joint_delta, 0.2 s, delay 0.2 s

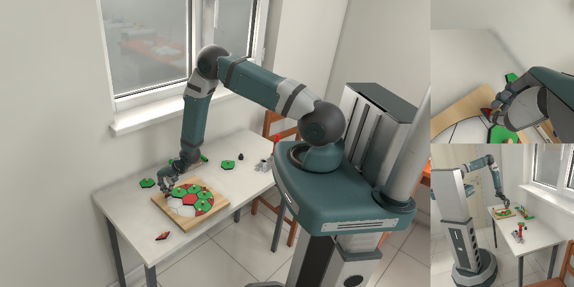R joints 40 68 105 -27 -1, 466 -320 58, -3 2 -100, 77 -63 -4, 4, tips 15 38 125, 24 57 126, 7 58 125. Torso joints 791. Base. Camera 418 620 859, -13 -84 -52, -99 12 4

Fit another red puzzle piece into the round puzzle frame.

R510506500494500496t500504499i500499500m500498499 B500500500
